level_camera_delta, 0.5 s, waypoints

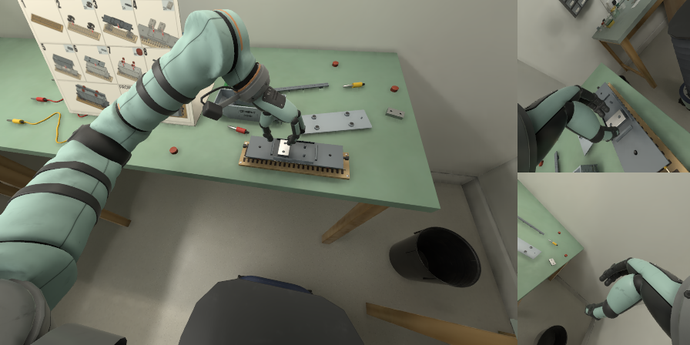R 473 -6 156, 0 100 0, 20 0 98, 47, tips 13 9 105, 18 68 105, 4 69 105. L 27 319 261, 1 100 0, -98 1 19, 29, tips 13 -18 105, 17 -60 105, 4 -60 106. Base. Camera 1200, -5 87 49, 100 6 0

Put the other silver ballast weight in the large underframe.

R466587562501508500488t500510499i499492500m500494500 L402460490500467500500t500500500i500501500m500501500 B500500500
